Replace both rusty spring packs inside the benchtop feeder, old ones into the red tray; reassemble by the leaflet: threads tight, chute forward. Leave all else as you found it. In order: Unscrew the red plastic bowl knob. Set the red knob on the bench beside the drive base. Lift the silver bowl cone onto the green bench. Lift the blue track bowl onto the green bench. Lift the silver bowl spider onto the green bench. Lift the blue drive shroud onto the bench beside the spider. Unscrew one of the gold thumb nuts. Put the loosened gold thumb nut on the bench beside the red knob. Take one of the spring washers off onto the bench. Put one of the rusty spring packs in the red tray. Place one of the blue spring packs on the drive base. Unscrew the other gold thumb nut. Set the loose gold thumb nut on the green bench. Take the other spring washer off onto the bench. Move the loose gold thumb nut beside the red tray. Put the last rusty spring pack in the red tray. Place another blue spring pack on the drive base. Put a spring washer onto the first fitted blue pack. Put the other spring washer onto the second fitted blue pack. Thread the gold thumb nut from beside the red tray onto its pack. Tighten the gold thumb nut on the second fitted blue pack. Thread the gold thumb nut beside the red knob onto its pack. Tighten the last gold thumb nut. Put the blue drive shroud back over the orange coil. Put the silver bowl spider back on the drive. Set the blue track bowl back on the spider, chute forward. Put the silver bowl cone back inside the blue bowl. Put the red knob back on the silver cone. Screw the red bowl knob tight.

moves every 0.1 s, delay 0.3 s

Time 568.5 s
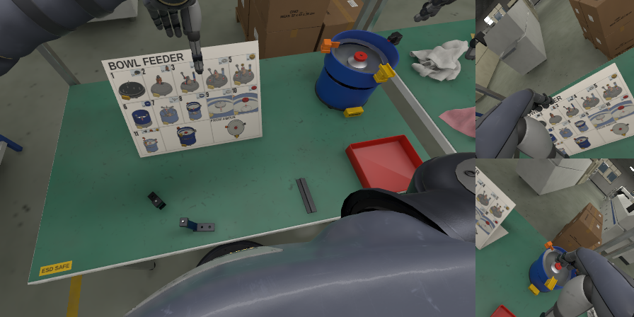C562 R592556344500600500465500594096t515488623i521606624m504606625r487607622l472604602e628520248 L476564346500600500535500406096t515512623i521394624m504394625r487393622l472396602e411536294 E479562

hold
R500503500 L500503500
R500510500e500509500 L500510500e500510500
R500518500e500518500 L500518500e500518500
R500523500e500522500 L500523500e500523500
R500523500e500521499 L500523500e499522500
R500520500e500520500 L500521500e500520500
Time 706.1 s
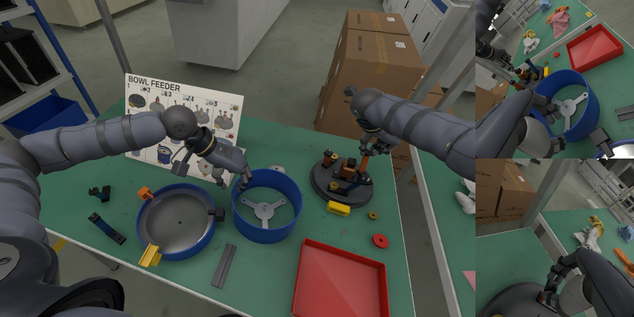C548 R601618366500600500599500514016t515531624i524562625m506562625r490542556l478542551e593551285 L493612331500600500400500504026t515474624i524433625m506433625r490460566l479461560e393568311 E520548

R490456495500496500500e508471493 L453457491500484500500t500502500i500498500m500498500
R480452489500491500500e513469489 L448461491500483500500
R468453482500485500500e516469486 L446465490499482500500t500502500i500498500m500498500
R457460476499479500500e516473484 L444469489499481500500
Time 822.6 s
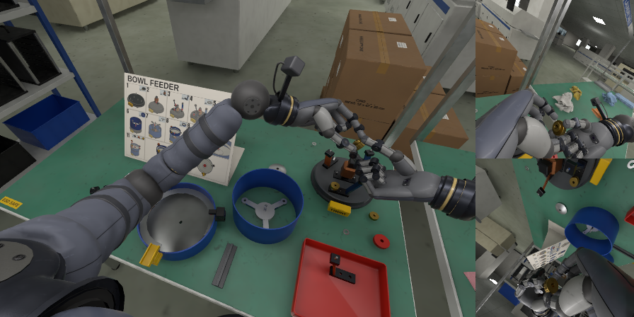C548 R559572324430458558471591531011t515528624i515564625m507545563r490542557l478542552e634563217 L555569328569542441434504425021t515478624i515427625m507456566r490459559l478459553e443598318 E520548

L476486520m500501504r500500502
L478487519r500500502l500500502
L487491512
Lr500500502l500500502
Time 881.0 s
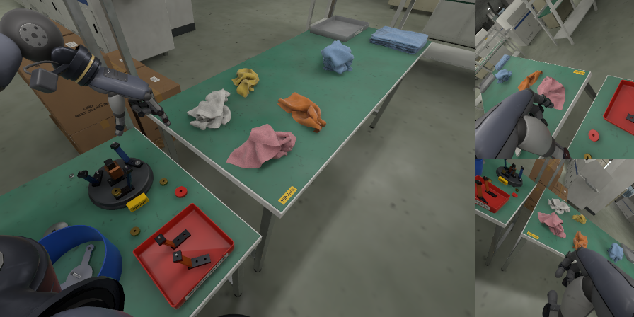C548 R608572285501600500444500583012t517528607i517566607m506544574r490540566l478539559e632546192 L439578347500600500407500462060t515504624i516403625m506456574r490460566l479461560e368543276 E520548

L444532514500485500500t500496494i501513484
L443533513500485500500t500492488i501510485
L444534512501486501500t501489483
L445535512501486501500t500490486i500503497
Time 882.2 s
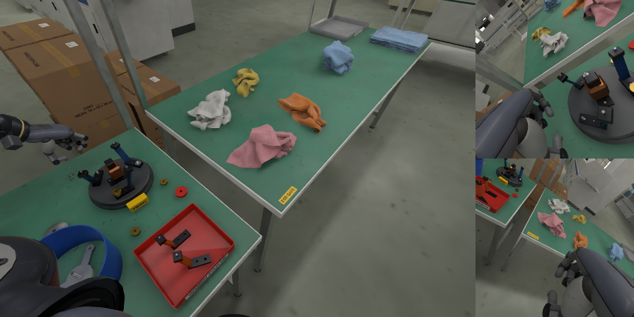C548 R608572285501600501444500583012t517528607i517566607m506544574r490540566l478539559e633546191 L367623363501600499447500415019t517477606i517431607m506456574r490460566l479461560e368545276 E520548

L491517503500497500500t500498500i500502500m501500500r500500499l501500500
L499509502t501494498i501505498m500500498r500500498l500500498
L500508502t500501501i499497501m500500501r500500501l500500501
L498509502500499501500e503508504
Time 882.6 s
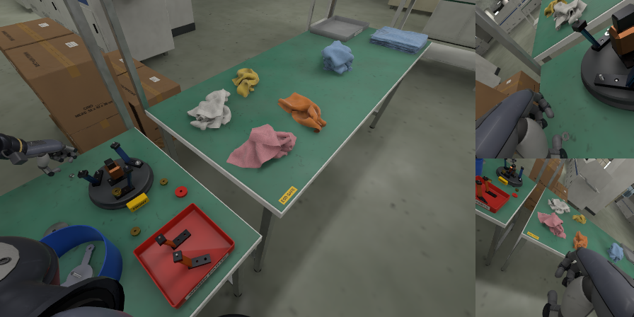C548 R608572285501600500444500583012t517528607i517566607m506544574r490540566l478539559e633546191 L353639367500600500458500409015t517475606i518434607m506456573r490460565l478461559e372552286 E520548

L496510501e502510502
L497511500500499500500e502513500
L497509499e502511500
L497507498
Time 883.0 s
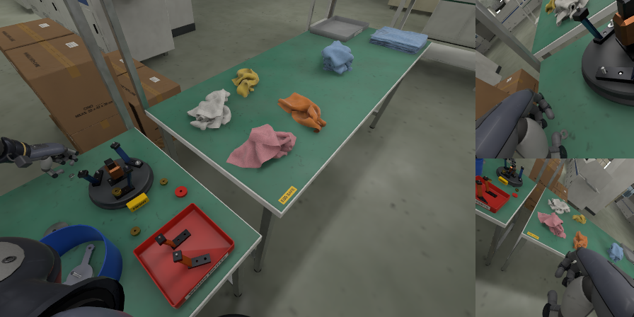C548 R608572285501600501444500583012t517528607i517566607m506544574r490540566l478539559e632546192 L352642368500600500459500409015t517474606i517432607m506457574r490460566l478461560e373555288 E520548

hold
hold
hold
hold
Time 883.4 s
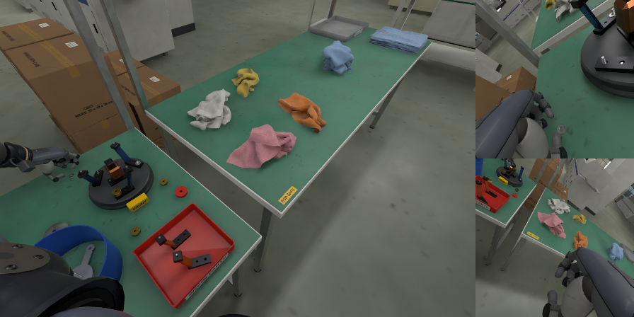C548 R608572285501600500444500583012t517528607i517566607m506544574r490540566l478539559e633546192 L351646367500600500460500408016t517475606i517432608m506456574r490460566l478461560e374559288 E520548

hold
L501499500
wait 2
L500506501
L500512502
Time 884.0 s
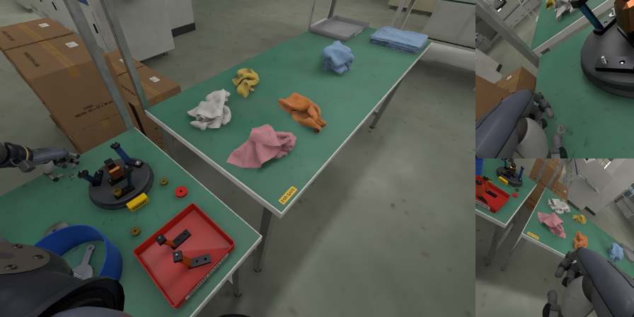C548 R608572285501600500444500583012t517528607i517566607m506544574r490540566l478539559e632546191 L351646367500600500460500408016t517475606i517432608m506456574r490460566l478461560e374559288 E520548

L500514501
L500510500
L500505500
L500501500500499500500
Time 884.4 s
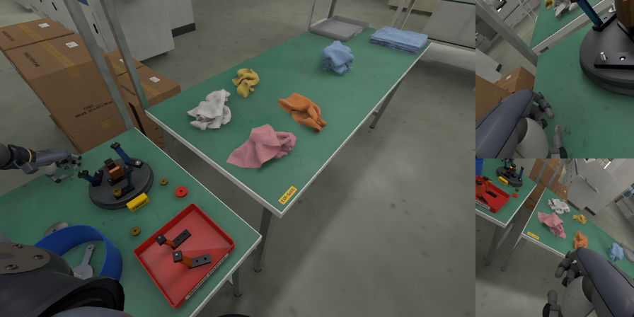C548 R608572285501600500444500583012t517528607i517566607m506544574r490540566l478539559e633546191 L351650368500600500460500408016t517475606i517432608m506456574r490460566l478461560e375563290 E520548

hold
hold
hold
hold
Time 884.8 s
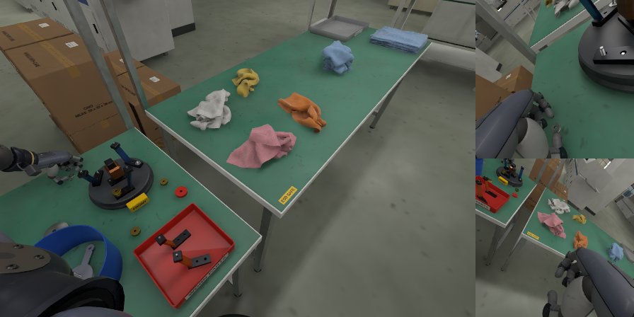C548 R608572285501600500444500583012t517528607i517566607m506544574r490540566l478539559e632546191 L351651368500600500461500408016t517475606i517432608m506456574r490460566l478461560e376564290 E520548

Lt501496500i501504500
Lt501495500i501505500
hold
Lt500497500i500505500
Li500505500
Lt500498500i500505500
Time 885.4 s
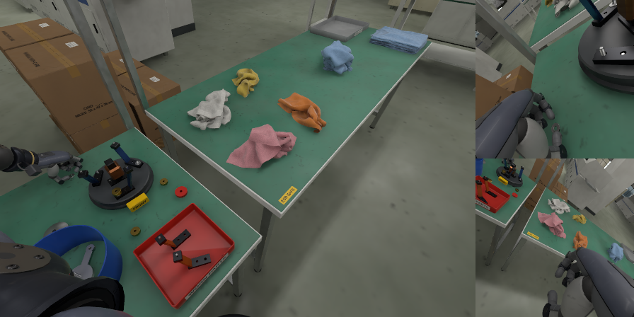C548 R608572285501600500444500583012t517528607i517566607m506544574r490540566l478539559e632546191 L351651368500600500461500408010t518471606i518436608m506456574r490460566l478461560e376564290 E520548

Lt500498500i501505500
Lt500497500i501505500
Lt500500499i500501499
Lt500497498i500503498m500500498r500500498l501500498
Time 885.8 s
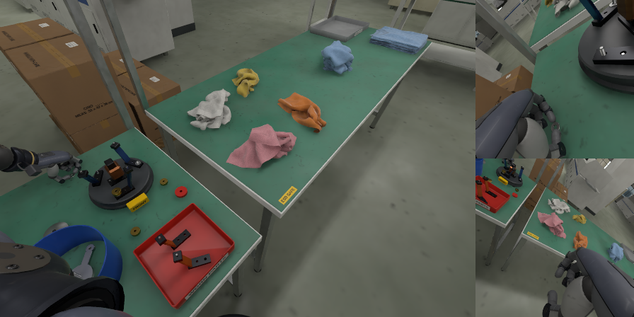C548 R608572285501600500444500583012t517528607i517566607m506544574r490540566l478539559e632546191 L351651368500600500461500408005t517469607i518441608m506456574r490460566l478461560e375564290 E520548

Li500503497m500500497r500500497
Lt501495498i501505498m500500497l501500497
Lm500500497r500500497
Lm500500497r500500497l500500497
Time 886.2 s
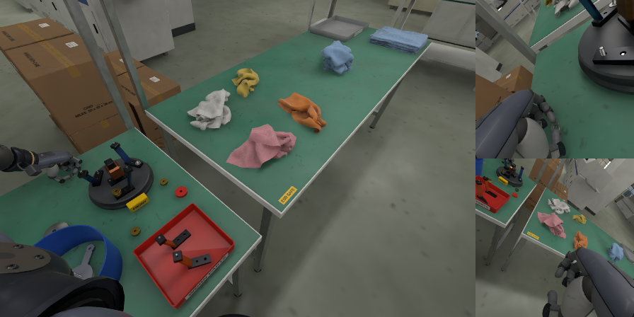C548 R608572285501600500444500583012t517528607i517566607m506544574r490540566l478539559e632546191 L351651368500600500461500408005t518468607i518441608m506456572r490460564l479461558e376564290 E520548

Lt500496498m500500497
L500500500m500500497r500500497l500500498
L500497499m500500497l500499498
L500493499
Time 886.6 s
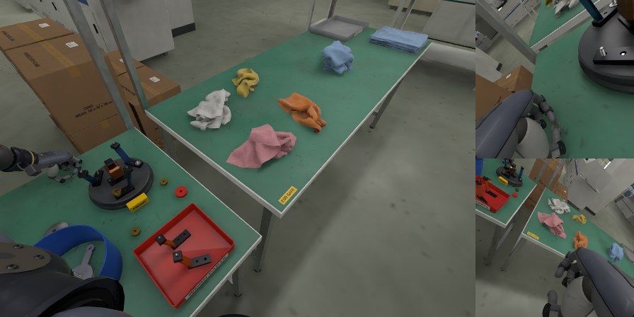C548 R608572285501600500444500583012t517528607i517566607m506544574r490540566l478539559e632546192 L351651368500600500461500408005t518468607i518441608m506456569r490460561l479461555e375564290 E520548

L499490500m500499498r500499498l500499498
L500491500
L500494500
Lr499498499
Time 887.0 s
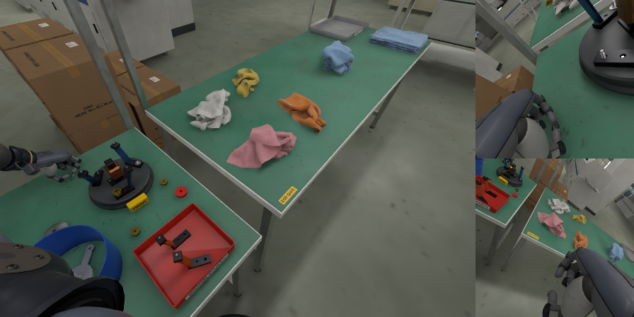C548 R608572285501600500444500583012t517528607i517566607m506544574r490540566l478539559e633546191 L351649368500600500461500408005t518468607i518441609m506456565r490460559l479460553e375561289 E520548

hold
hold
L507490499500503500500
L515480497500507500500
L523476494501511500500
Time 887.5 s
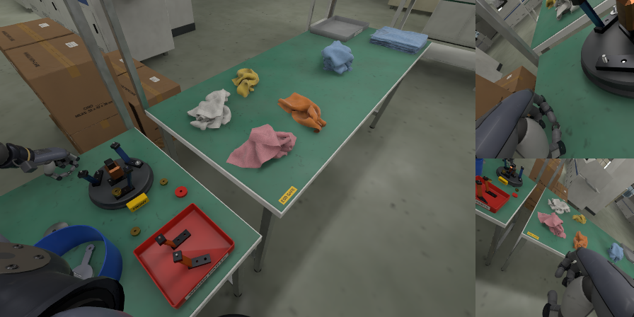C548 R608572285501600500444500583012t517528607i517566607m506544574r490540566l478539559e632546191 L351647368500600500460500408005t518468607i518441609m506455565r490458557l478459552e374560289 E520548

L531477492501514500500
L535479491500516500500
L537482492500517500500
L537487492500517499500
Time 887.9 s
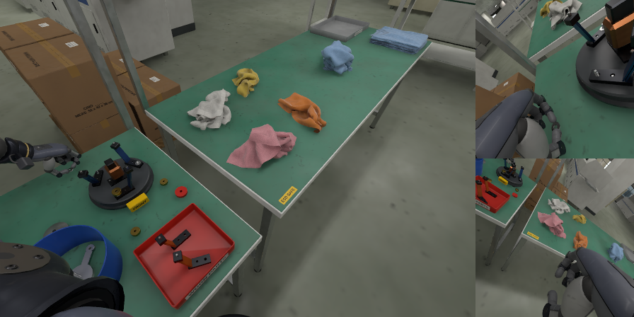C548 R608572285501600500444500583012t517528607i517566607m506544574r490540566l478539559e632546192 L359640366500600501450500414005t518468607i518441609m506455565r490457557l478459552e371550284 E520548

L535490492500517499500
L531496493500515500500
L525502494499512500500
L515508497
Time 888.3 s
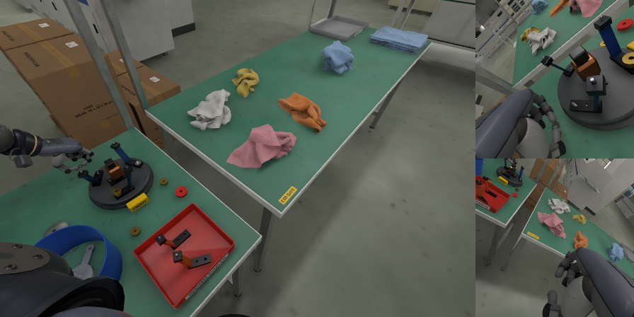C548 R608572285501600500444500583012t517528607i517566607m506544574r490540566l478539559e632546191 L374633362500600501430500429005t518468607i518441609m506455565r490457557l478459552e370544281 E520548

L505509499500502499500
L500506500
L500502500
hold
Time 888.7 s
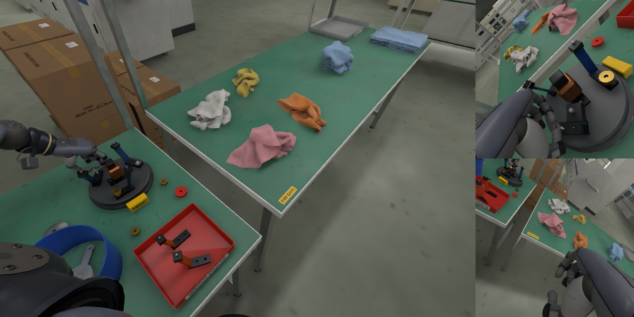C548 R608572285501600500444500583012t517528607i517566607m506544574r490540566l478539559e632546192 L383634360500600500420500439005t518468607i518441609m506455565r490457557l478459552e370545282 E520548

hold
L500500501
L501501501499500500500
hold
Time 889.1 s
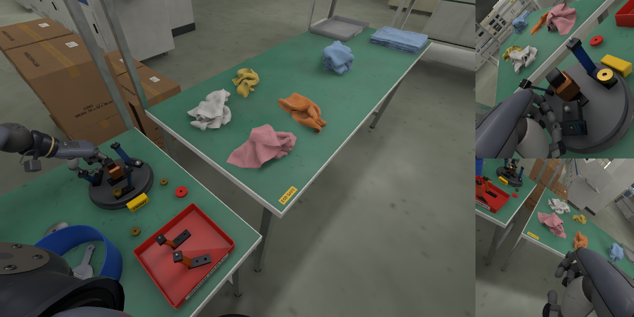C548 R608572285501600500444500583012t517528607i517566607m506544574r490540566l478539559e632546192 L383635360500600501420501440005t518468607i518441609m506455565r490457557l478459552e370546282 E520548

hold
L500499500
hold
hold
